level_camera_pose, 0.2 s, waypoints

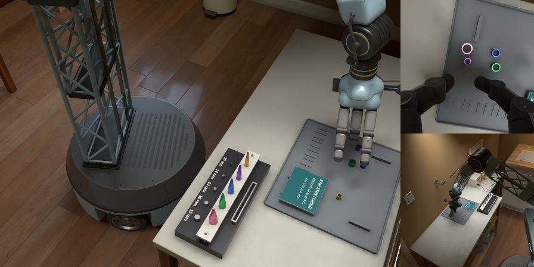R 403 801 726, 16 98 -9, -33 -3 -94, 29, tips 0 -32 175, 30 123 159, 0 21 177, -30 120 161. Base. Camera 881, 0 75 66, 100 0 0
R601700431516598491467497406029t500500500i500500500m500500500r500500500 B500500500

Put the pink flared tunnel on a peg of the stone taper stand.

R609704429511599495471499404029t500503501i500501498m500503501r500505495
